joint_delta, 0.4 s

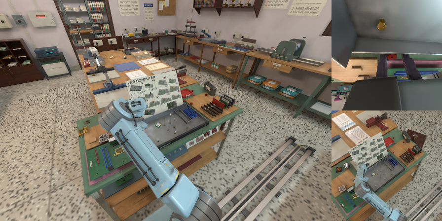R joints -20 60 -47 84 33 83 4, 636 -12 15, -9 23 -97, -94 -34 1, 29. Torso joints 446. Base. Camera 13 139 667, 67 -41 -62, -52 -85 0

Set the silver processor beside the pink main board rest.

R500487497494481515506500
